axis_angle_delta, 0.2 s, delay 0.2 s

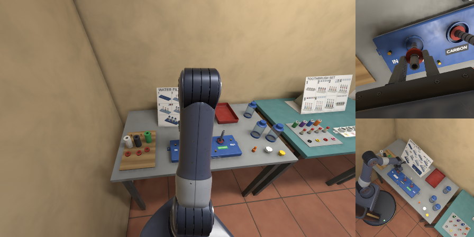R 377 -274 111, -1 0 -100, -53 -85 0, 34. Base. Camera 6 100 731, 58 -46 -67, -63 -78 0

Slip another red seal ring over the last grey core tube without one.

position: 0.0 0.0 -4.5; rotation: -0.57 -0.82 0.01 0.1; gripper: 0.0
base: 0.0 0.0 0.0
